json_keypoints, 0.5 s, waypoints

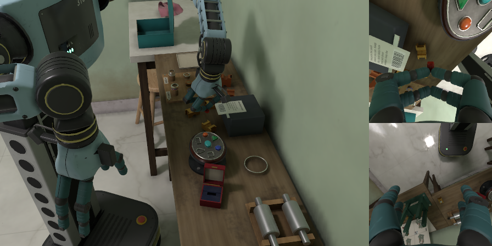R 353 -342 263, 0 0 -100, 0 100 0, 112, tips 19 -66 131, 19 66 131, -19 66 131, -19 -66 131. L 396 155 101, -20 15 -97, -58 -82 0, 1, tips 19 9 109, 19 -9 110, -19 -6 107, -19 6 107. Base. Camera 620 -629 717, -26 72 -64, 95 32 -1
{"right": {"points": [353.4, -342.2, 383.4, 353.2, -408.2, 263.4, 353.1, -276.5, 263.3], "thumb": [18.6, -65.8, 131.2], "index": [18.6, 65.7, 131.2], "middle": [-18.6, 65.7, 131.2], "ring": [-18.6, -65.7, 131.2]}, "left": {"points": [420.3, 137.2, 216.9, 389.8, 146.4, 100.7, 402.0, 163.7, 100.8], "thumb": [18.6, 8.6, 109.2], "index": [18.6, -8.6, 109.6], "middle": [-18.6, -5.7, 107.4], "ring": [-18.6, 5.8, 107.4]}, "base": [0.0, 0.0, 0.000]}

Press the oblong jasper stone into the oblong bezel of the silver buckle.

{"right": {"points": [353.3, -343.0, 383.1, 353.2, -408.9, 263.1, 353.2, -277.2, 263.1]}, "left": {"points": [424.9, 31.4, 202.1, 402.6, 52.5, 85.7, 420.4, 61.6, 85.6], "thumb": [18.6, 3.7, 105.8], "index": [18.6, 0.4, 103.0], "middle": [-18.6, -0.6, 103.6], "ring": [-18.6, 0.6, 103.6]}, "base": [-0.2, 0.2, 0.000]}
